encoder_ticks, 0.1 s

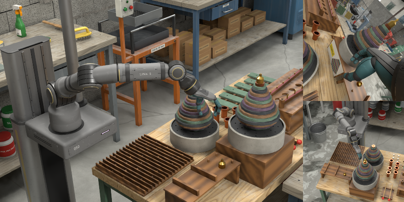R joints 12 55 71 66 -59 50 14, 594 280 224, 3 5 -100, 80 60 5, 41, tips 13 13 105, 20 67 105, 5 67 105. Torso joints 580. Base. Camera 1501 -949 1089, -62 63 -47, 73 68 -4
2189,2678,2854,2805,1379,2612,2211,41,13,13,105,20,67,105,5,67,105,580,0,0,2048

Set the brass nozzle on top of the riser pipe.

2180,2743,2826,2699,1375,2586,2152,31,13,17,104,20,63,105,5,64,105,580,0,0,2048
